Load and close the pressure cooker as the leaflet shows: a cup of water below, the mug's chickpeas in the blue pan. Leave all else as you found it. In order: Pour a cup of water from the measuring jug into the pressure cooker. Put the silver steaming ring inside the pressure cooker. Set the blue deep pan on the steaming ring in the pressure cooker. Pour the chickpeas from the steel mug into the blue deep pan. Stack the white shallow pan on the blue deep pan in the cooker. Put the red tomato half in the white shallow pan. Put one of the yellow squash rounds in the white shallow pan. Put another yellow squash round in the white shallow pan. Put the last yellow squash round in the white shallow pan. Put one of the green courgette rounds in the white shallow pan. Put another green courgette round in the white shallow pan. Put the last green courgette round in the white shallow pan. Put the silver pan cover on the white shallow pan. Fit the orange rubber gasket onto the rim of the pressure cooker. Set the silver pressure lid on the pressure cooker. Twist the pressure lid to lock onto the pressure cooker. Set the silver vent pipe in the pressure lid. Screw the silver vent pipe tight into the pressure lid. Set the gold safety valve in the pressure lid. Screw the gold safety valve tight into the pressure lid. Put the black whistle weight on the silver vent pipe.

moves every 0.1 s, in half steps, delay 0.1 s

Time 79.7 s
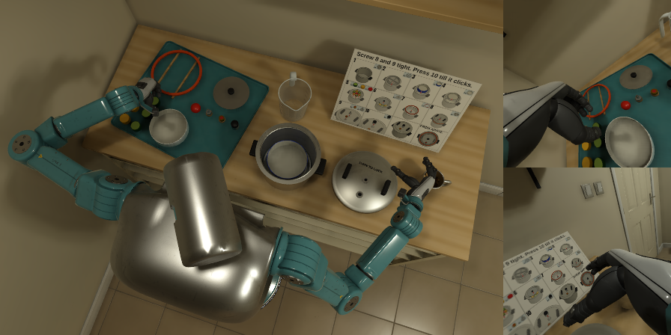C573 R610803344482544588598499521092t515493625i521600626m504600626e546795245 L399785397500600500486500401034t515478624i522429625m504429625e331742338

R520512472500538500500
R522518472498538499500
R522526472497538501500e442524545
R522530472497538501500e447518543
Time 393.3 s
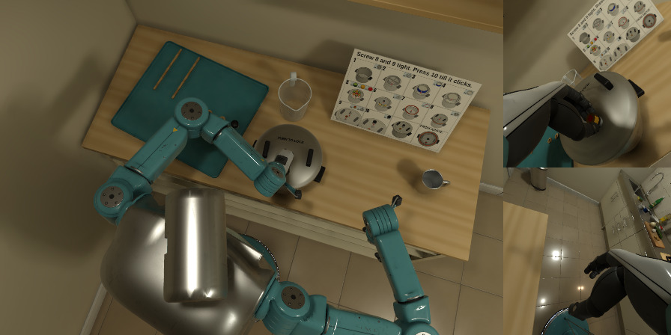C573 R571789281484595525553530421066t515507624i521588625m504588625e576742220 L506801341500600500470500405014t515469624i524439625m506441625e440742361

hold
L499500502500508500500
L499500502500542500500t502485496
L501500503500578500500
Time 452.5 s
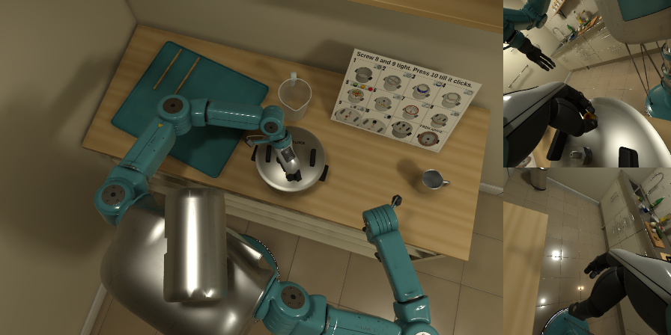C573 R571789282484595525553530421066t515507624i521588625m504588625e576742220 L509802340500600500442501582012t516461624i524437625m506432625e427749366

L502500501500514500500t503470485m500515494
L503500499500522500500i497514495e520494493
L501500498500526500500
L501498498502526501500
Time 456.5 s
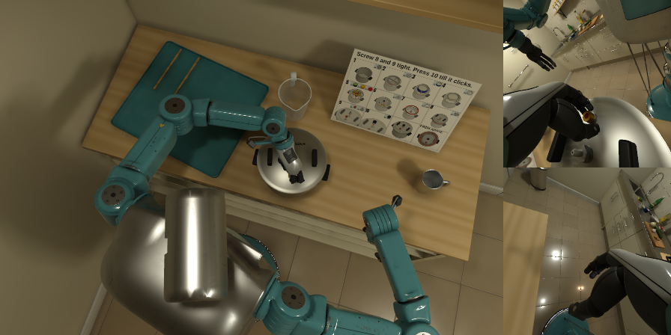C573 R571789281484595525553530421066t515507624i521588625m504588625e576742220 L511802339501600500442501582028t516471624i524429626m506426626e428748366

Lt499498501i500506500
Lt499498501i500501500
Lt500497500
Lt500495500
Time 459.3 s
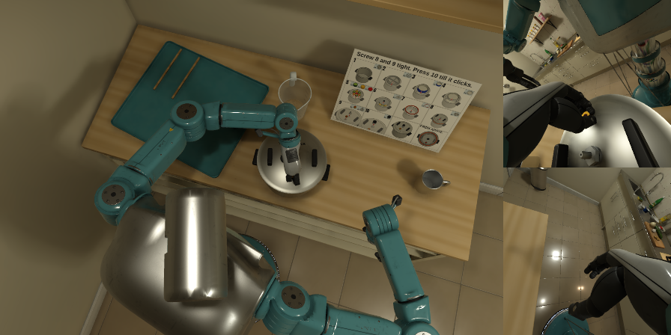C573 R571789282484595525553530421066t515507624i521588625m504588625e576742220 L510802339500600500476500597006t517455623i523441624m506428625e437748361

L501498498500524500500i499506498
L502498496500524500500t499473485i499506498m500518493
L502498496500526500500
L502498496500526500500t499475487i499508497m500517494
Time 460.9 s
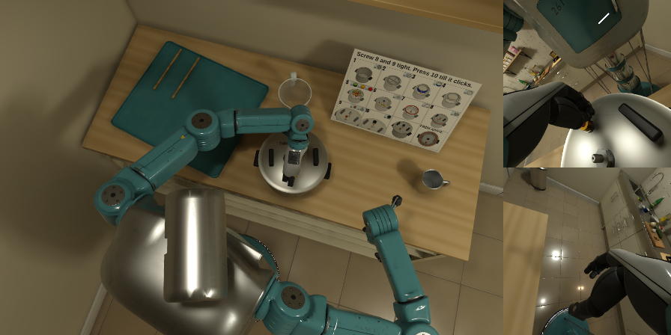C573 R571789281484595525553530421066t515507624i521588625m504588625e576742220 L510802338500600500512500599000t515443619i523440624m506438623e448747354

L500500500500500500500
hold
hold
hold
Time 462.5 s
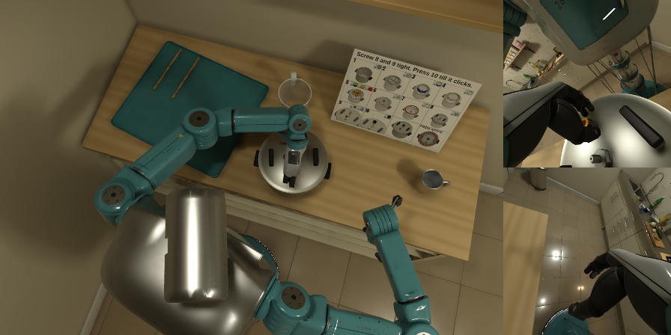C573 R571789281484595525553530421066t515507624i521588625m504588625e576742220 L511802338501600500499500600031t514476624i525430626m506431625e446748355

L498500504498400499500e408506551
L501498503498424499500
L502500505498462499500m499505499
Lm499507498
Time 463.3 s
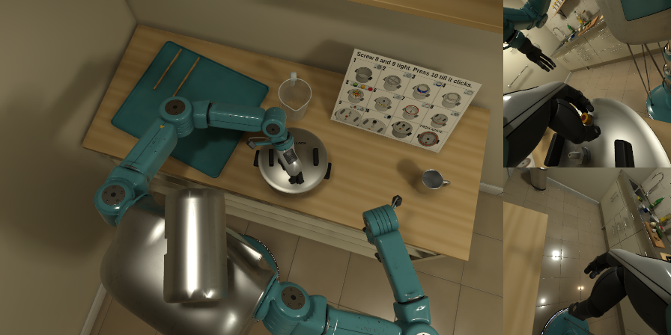C573 R571789281484595525553530421066t515507624i521588625m504588625e576742220 L510802338500600499442501582032t515475624i524432625m507425626e428749365

Li500504500m499503499
Lt500497500i500504500m500503499
Lt500497500i500504500m500503499
Li500504500m500503499
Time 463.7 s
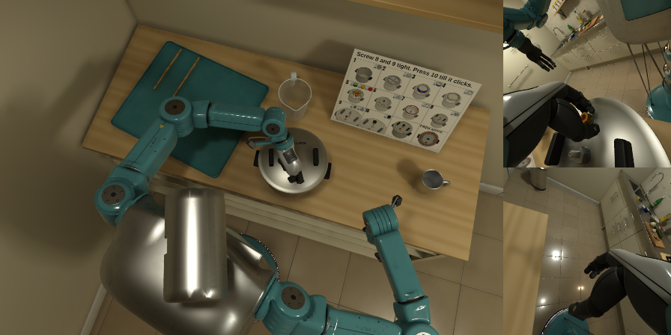C573 R571789281484595525553530421066t515507624i521588625m504588625e576742220 L510802338500600499442501582025t515470624i524438625m507424626e428749365

Lt500497500i500504500m499503499
Li500504500m499503499
Lt500498500i500504500m499502499
Lt500497500i500505500
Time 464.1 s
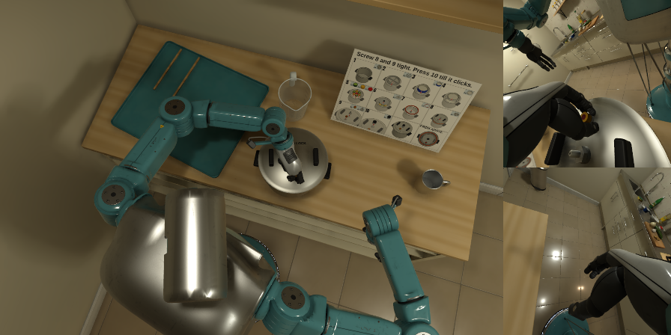C573 R571789281484595525553530421066t515507624i521588625m504588625e576742220 L510802338500600500442501581020t515468624i524442625m507423626e428749365

Li500505500
Lt500497500i500505500m500502499
Lt500497500i500504500
Li500503500m500501499
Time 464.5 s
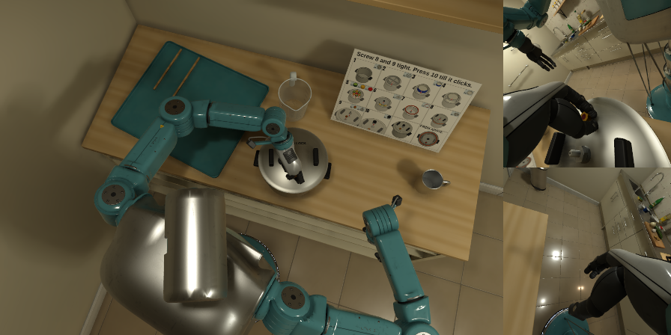C573 R571789281484595525553530421066t515507624i521588625m504588625e576742220 L510802339500600500442501581015t516465624i524447626m507423626e428749365

Lt499497501
Lm499501500
Lt500496500m499501500
Lt500494500
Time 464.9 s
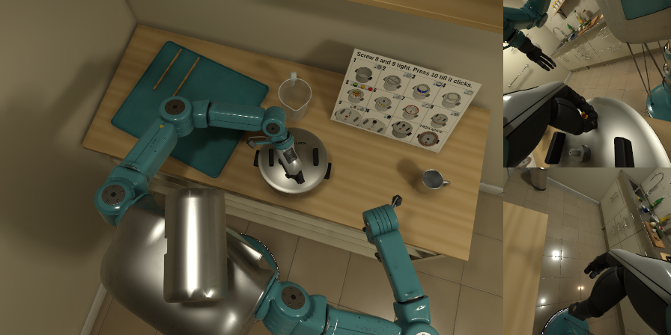C573 R571789281484595525553530421066t515507624i521588625m504588625e576742220 L510802339500600500442500582012t515462625i524450625m507421626e428749365

Lt501491497i499505499m500505499
Lt502481491i497510496m500511497
Lt504472484i495516492m499517495
Lt503482491i496511495m499512497
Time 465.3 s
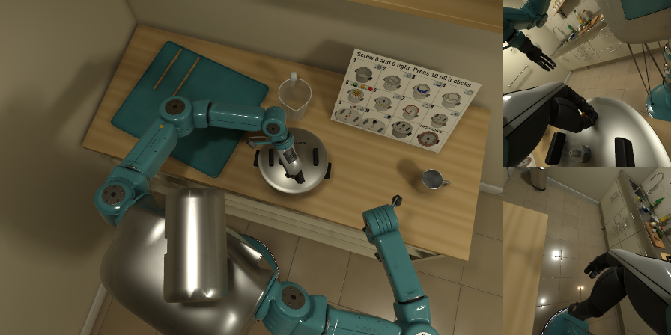C573 R571789281484595525553530421066t515507624i521588625m504588625e576742220 L511802339500600500442500582002t514454622i524451625m507423625e428749365

Lt505476486i495515492m499516495
hold
Lt506476486
Lt506477487i496512494m500517495
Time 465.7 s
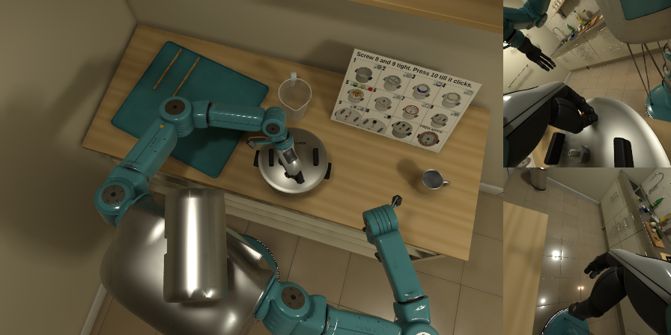C573 R571789281484595525553530421066t515507624i521588625m504588625e576742220 L510802339500600500442500582000t513451621i523455623m506424625e428750365

Li496511495
hold
L503500503500506500500i497512494
L503500503500516500500
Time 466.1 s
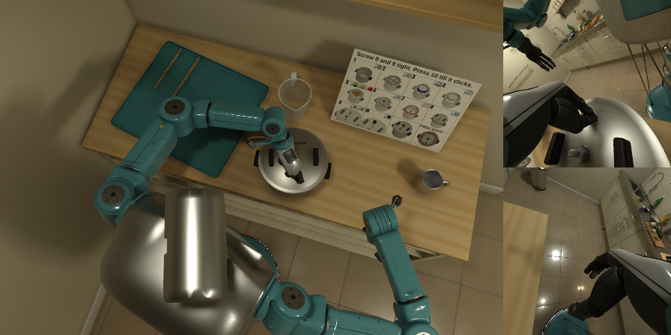C573 R571789281484595525553530421066t515507624i521588625m504588625e576742220 L510802339500600499444501583000t513451621i522455624m506424625e429750365

L503500503501522498500
L502498501501524498500
L502498501502526501500
L504498502502526501500t507477487i497512494
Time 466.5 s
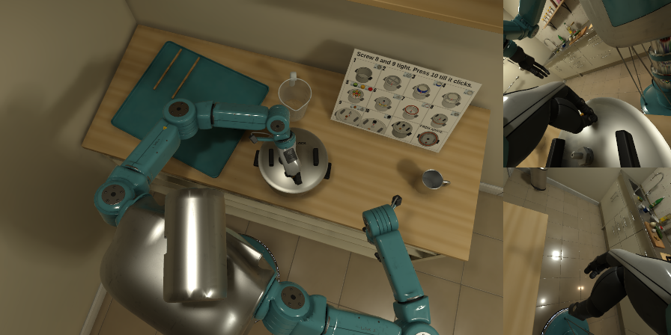C573 R571789282484595525553530421066t515507624i521588625m504588625e576742220 L510802339501600500456501590000t512451621i522455623m507426625e431750364

L504498502500524500500t507477487
L504498502500524500500t507476487
L504498500500526500500
L504498500501526498500
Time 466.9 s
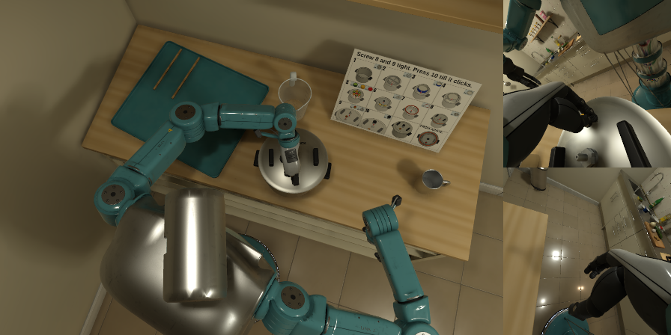C573 R571789282484595525553530421066t515507624i521588625m504588625e576742220 L510802339500600500473500596000t513449620i522455624m507428624e436750361

L504498500501524498500i496513493m499512496
L504498500500524500500
L506498500500524500500
L506500500501526498500t506479488m499509497
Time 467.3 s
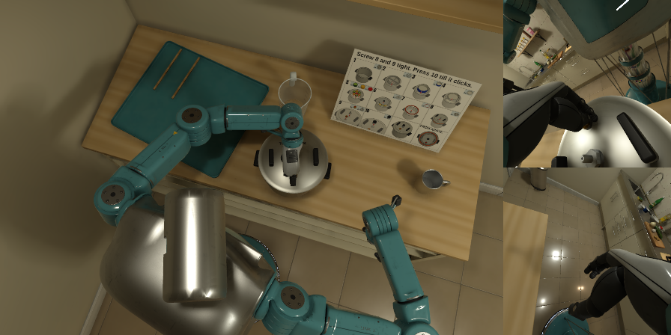C573 R571789281484595525553530421066t515507624i521588625m504588625e576742220 L510802339500600500491500600000t513447620i522455624m506433623e441749358

L506500500501526498500
L506498500500524500500i495514493
L504498500500518500500
hold
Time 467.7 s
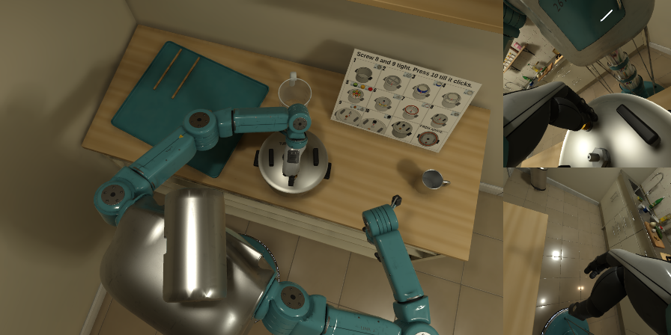C573 R571789282484595525553530421066t515507624i521588625m504588625e576742220 L510802339500600499509501600000t514445619i523455624m506435623e447748355

Lt505480488m500507497
hold
L500500500500500500500
hold
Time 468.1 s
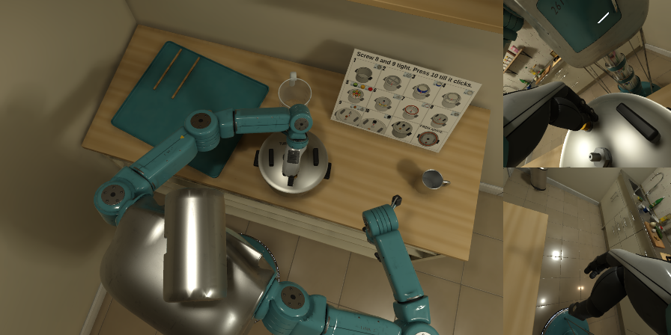C573 R571789282484595525553530421066t515507624i521588625m504588625e576742220 L510802339500600499512501599000t513444619i523456624m506436622e448748354

Lt506481489
hold
hold
L500500500
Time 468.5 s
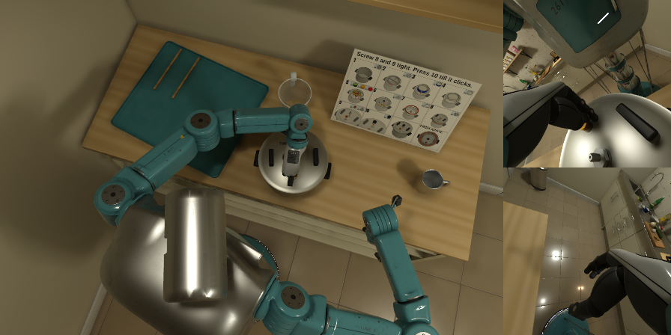C573 R571789282484595525553530421066t515507624i521588625m504588625e576742220 L510802339500600499512501599000t513444619i523456624m506436622e448748354

hold
Lt505482490i495512492
Lt505482491m500506498
Lt505484492i497510493
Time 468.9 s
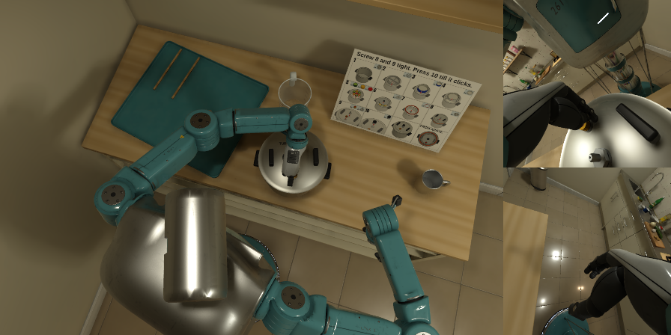C573 R571789282484595525553530421066t515507624i521588625m504588625e576742220 L510802339500600499512501599000t513443619i522457623m506436622e447748354

Lt503499500i502499498m500502500
Lt501522507i505482501m500496502
Lt501535508i506474501m500492503
Lt500534507i503477501
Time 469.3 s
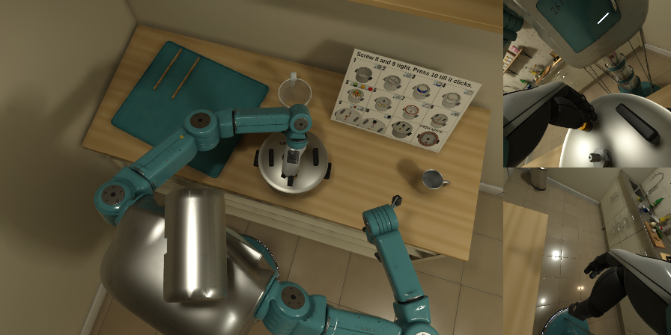C573 R571789281484595525553530421066t515507624i521588625m504588625e576742220 L510802339500600499511501599000t513448621i524450621m506434624e447748354

Li501484501m500496501
Lt500508500i499494501
Lt501502499i499497502
hold
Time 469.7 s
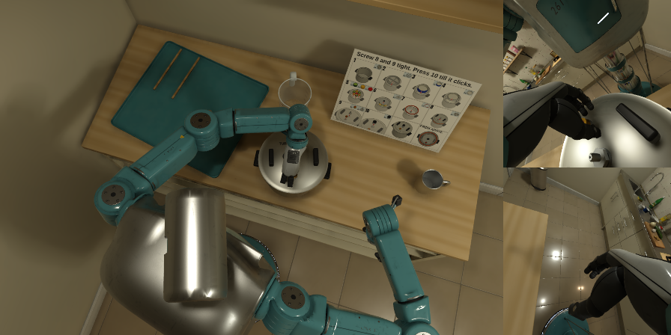C573 R571789282484595525553530421066t515507624i521588625m504588625e576742220 L510802339500600499511501599034t513477627i526429623m506428626e447748354

Lt501500499i499500501
hold
Lt501500499
L502496501t501500499i499501501m501501500
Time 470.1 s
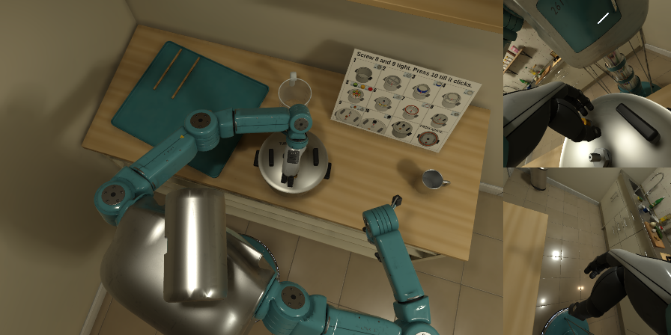C573 R571789282484595525553530421066t515507624i521588625m504588625e576742220 L510802339500600499511501599034t514477625i525429624m506428626e447748354

L504484502e504484502
L504468500e502470505
L503450499e496462509
L500442500e496468509
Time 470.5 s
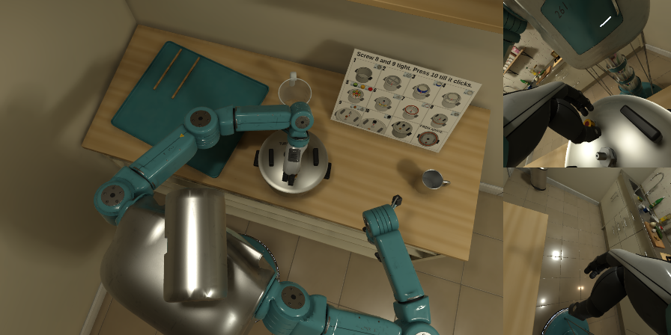C573 R571789282484595525553530421066t515507624i521588625m504588625e576742220 L511796339500600500511500599033t515477625i524429625m507429626e448743355

L499452502
L500468500500500500500
L500484500
hold
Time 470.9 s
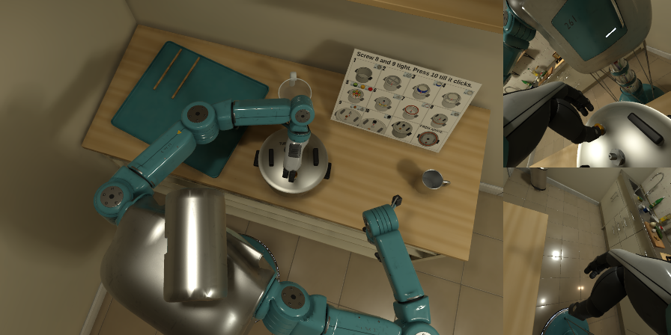C573 R571789282484595525553530421066t515507624i521588625m504588625e576742220 L510788339500600500511500599033t515477625i524429625m507429626e448740356

hold
hold
hold
L505508498
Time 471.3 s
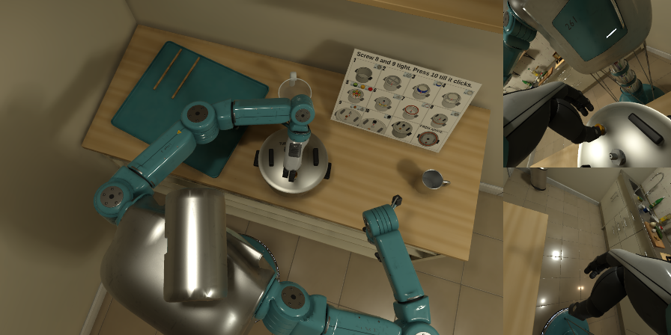C573 R571789282484595525553530421066t515507624i521588625m504588625e576742220 L510788339500600500511500599033t515477625i524429625m507429626e448739356

L512518496
L520530493
L523540492
L518546494
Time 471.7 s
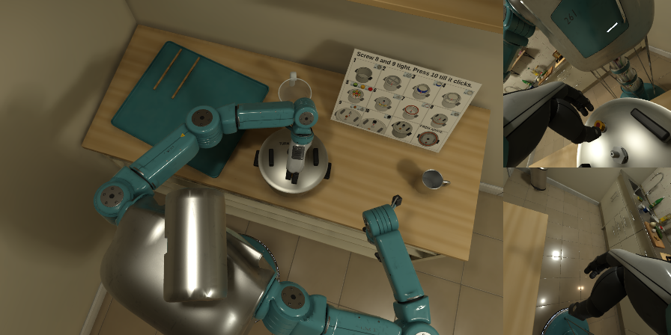C573 R571789282484595525553530421066t515507624i521588625m504588625e576742220 L514794338500600499511501599033t515477625i524429625m507429626e452742352

L507544499
L500534500
L500524500
L500514500
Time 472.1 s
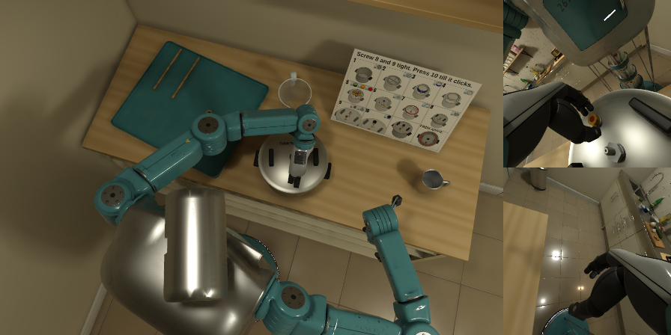C573 R571789282484595525553530421066t515507624i521588625m504588625e576742220 L515801338500600500511500599033t515477625i524429625m507429626e453745350

hold
hold
hold
L502498501t500497499i500501499m500502499
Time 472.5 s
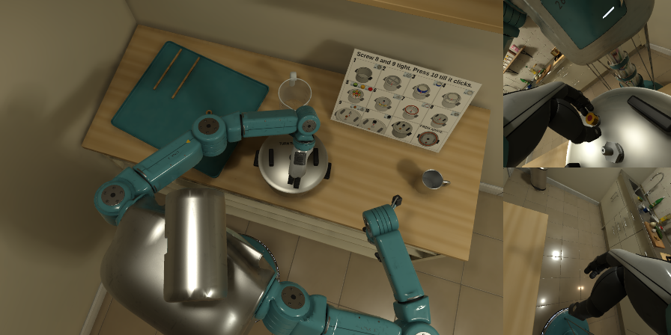C573 R571789282484595525553530421066t515507624i521588625m504588625e576742220 L515802338500600500511500599033t515477625i524429625m507429626e453746349

L503500499502494501500t501491498i499504499m500505498
L503500499502468501500t500496499i500502500m500502499
L499500502500438500500t501491498i499504500m499504499e436508556
L497500503498422499500t500504501i500499501m500499501
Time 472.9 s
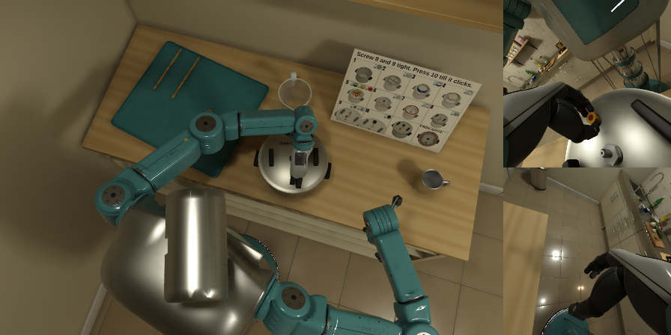C573 R571789281484595525553530421066t515507624i521588625m504588625e576742220 L516802338500600501489499599024t515471623i524432625m506433624e447747355

L497500501498424499500
L499500497498452499500
L501500498498482499500
hold
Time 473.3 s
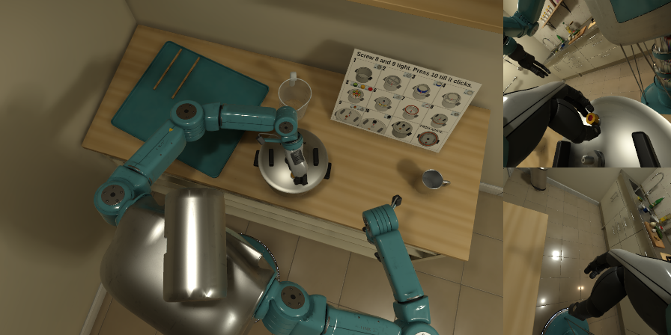C573 R571789282484595525553530421066t515506624i521588625m504588625e576742220 L515802338500600500454500589028t515475624i524431626m507432625e437748361

L500500500500500500500
hold
hold
Lt500497500i500504500m500503500
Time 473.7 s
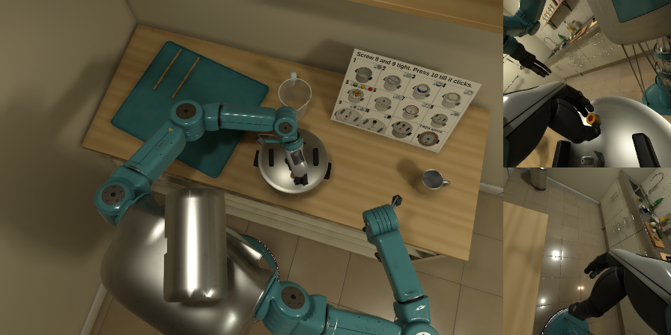C573 R571789282484595525553530421066t515507624i521588625m504588625e576742220 L515802338500600500454500589029t515475624i524431626m507432625e437748362

Lt500495500i500506500m500505500
Li500506500
Lt500496500i500506500m500505500
Lt500496500i500506500m500505500
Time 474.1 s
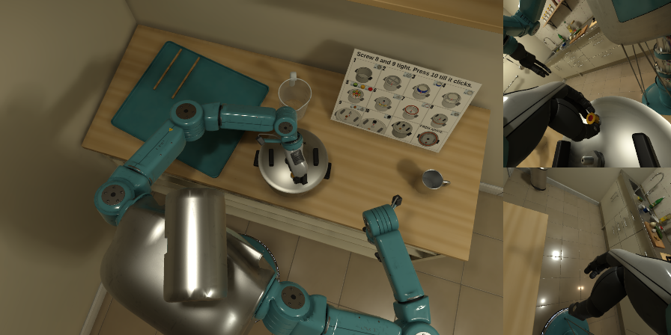C573 R571789282484595525553530421066t515507624i521588625m504588625e576742220 L515802338500600500454500589020t515471624i524437626m507436625e437748362

Lt500501500i500501499m500505500
Lm500505500
Lt500498500i500504499m500501500
Lt501484496i499510498m499505497
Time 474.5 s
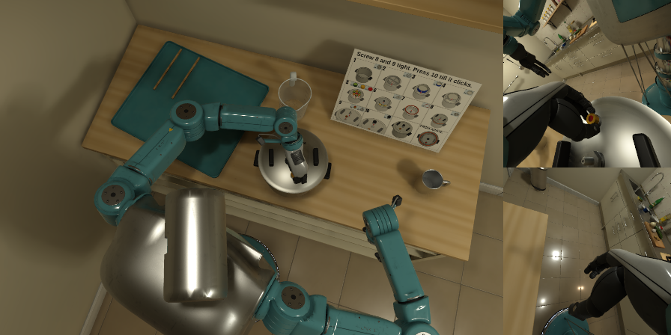C573 R571789281484595525553530421066t515507624i521588625m504588625e576742220 L515802337500600500454500589018t515472624i524438625m507441626e437748362

Lt502474492i498515496m499510495
Lt502474491i497514495m499511494
Li497515494
Lt503474490i496516494m499511495
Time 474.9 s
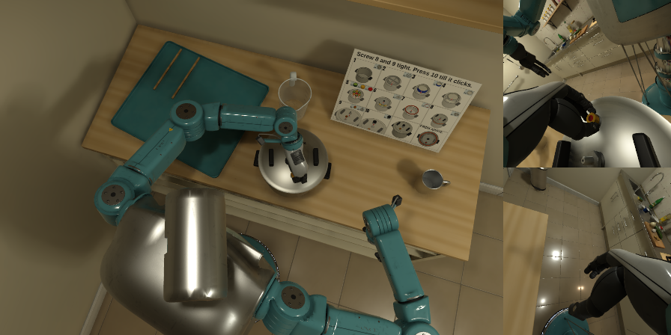C573 R571789282484595525553530421066t515507624i521588625m504588625e576742220 L515802338500600500454500589013t515469624i525440626m506442625e437748362

hold
L500500500500502500500t503471488i496517493m500512494
L500500500500510500500i497518493
L500500500500520500500
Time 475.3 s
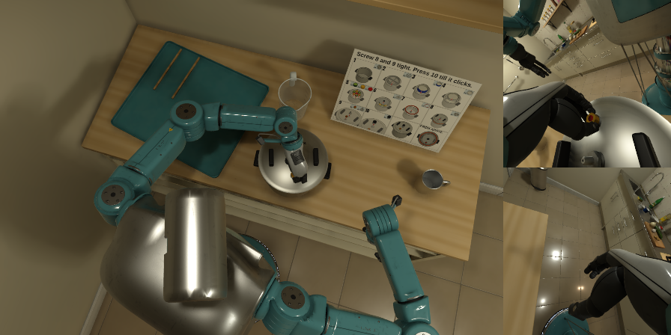C573 R571789282484595525553530421066t515507624i521588625m504588625e576742220 L515802338500600500455500589013t515468624i524440626m506442624e437748362

L500500500500526500500t503469487i496520492
L498500499502528501500t502466484i495521491m499513493
L498500499502528501500
L498500499500528500500t500467485i497523491m499512494e528488484
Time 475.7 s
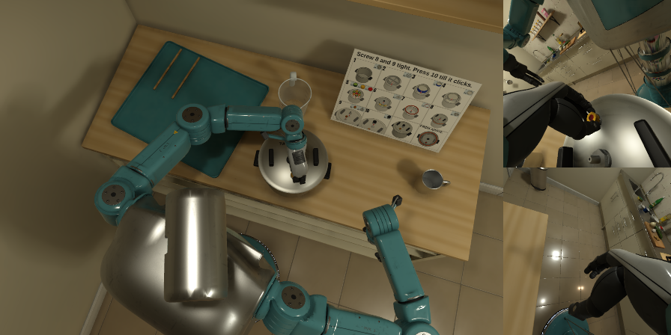C573 R571789282484595525553530421066t515507624i521588625m504588625e576742220 L516802338500600500474500597012t519468624i522438626m506444624e443748358

L498500499500528500500
L498500499502528501500
L498500499501528503500
L496500498501528503500t497467485i495523490m500510495
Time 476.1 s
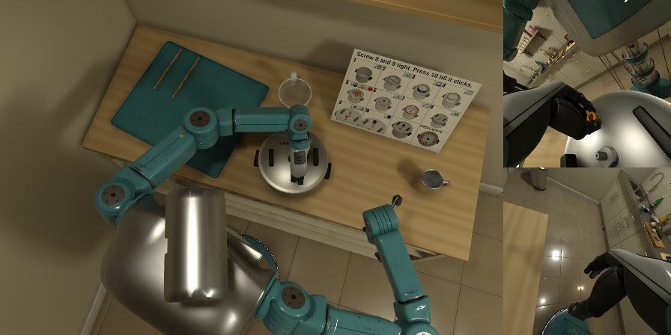C573 R571789282484595525553530421066t515506624i521588625m504588625e576742220 L516802338501600500491500600011t520468624i525439627m505445624e447747355

L496500498500528500500
L496500500500528500500
L497500501502518501500t494468485m500508496
L498500499502508501500
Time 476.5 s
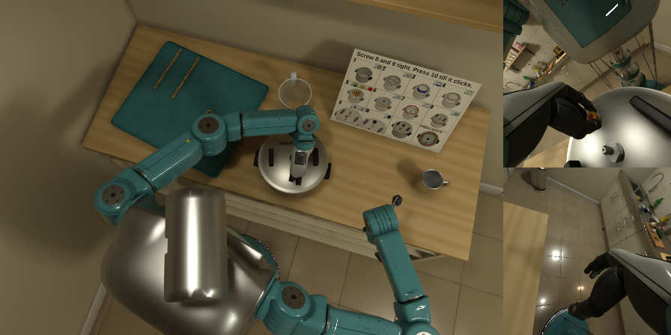C573 R571789282484595525553530421066t515507624i521588625m504588625e576742220 L516802337500600499510501600010t522467624i526439626m505446624e453746350

hold
Lt492468485i494524489m501507496
Lt496476490i495518493m501505497
L496500498t497492497i499507498m500502499
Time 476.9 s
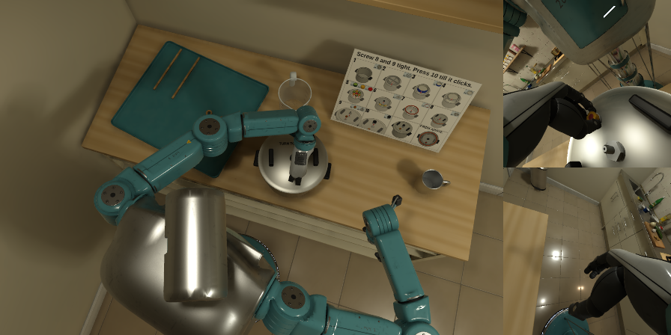C573 R571789282484595525553530421066t515507624i521588625m504588625e576742220 L516802337500600500511500599010t521467624i525438626m505446624e454746349

L494500500502496501500t500501500i501500500m499500500
L494500500502468501500i501499500m500498500
L496500500500438500500t500501500i500498500m500497500
L496500500498422499500t500501500i500497500m500497500e418510561
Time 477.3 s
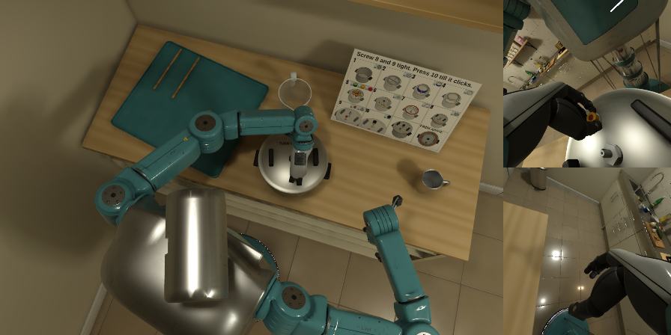C573 R571789281484595525553530421066t515507624i521588625m504588625e576742220 L515802337500600501496499600015t521470624i526437627m505445624e451746352

L496500498498422499500t499504499i499494499m500492500
L497498497498450499500t496508500i499493499m501487501
L499500497498480499500t495506500i498496499m501486501
Lt496502501m502493501
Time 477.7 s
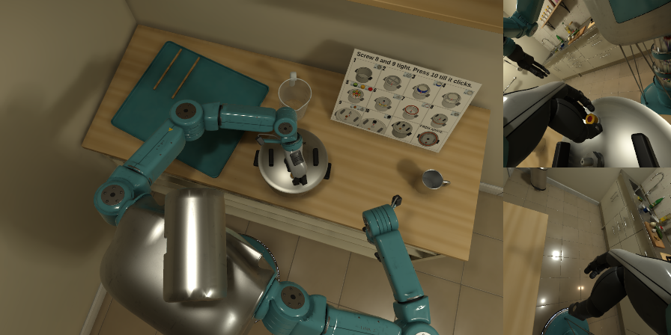C573 R571789282484595525553530421066t515507624i521588625m504588625e576742220 L515802337500600500455500589028t519475624i525431626m505434625e437748362

Lt497499500m501499500
Lt498496500i500503500m501502500
Lt499493500i500505500m500504500
Lt499495500i500505500m500504500
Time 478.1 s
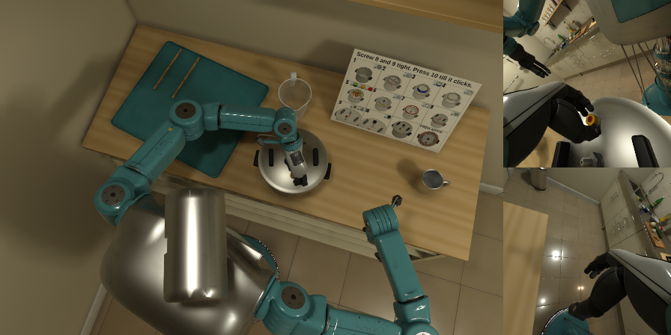C573 R571789282484595525553530421066t515507624i521588625m504588625e576742220 L515802337500600500454500589029t515475624i524432625m506431625e436748362

Lt500495500i500505500m500504500
Lt500501500i500505500m500504500
Li500505500m500504500
Li500506500m500504500
